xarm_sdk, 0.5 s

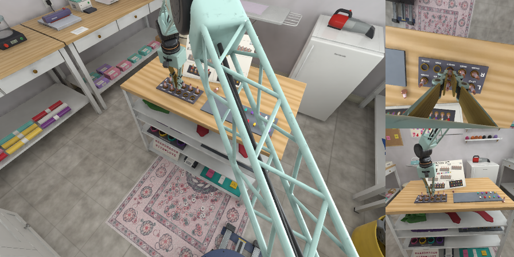R 732 764 76, 12 0 -99, 0 100 0, 11. Camera 43 248 777, 52 31 -80, 51 -86 0
arm.set_servo_cartesian([731.6, 764.4, 75.7, 179.9, 7.1, -179.8])
arm.set_gripper_position(55)

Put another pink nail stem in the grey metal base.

arm.set_servo_cartesian([732.5, 764.6, 62.2, 180.0, 7.1, -179.8])
arm.set_gripper_position(0)
